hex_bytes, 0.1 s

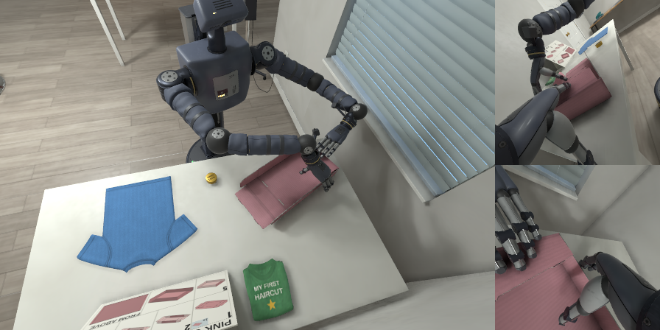R 330 836 466, -6 100 3, 90 7 -43, 96, tips 15 -12 123, 21 96 126, 4 106 125, -12 107 122, -29 105 102. L 408 859 642, -22 95 -21, 70 30 65, 96, tips 16 31 114, 25 -138 104, 5 -146 108, -17 -138 104, -37 -122 87. Base. Camera 1677, 4 85 53, 100 -5 0

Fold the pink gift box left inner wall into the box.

7DE8127B6800800800000800800800800800800800800800800800800800800800800800800800800800000800800800800800800800800800800800800800800800800800800
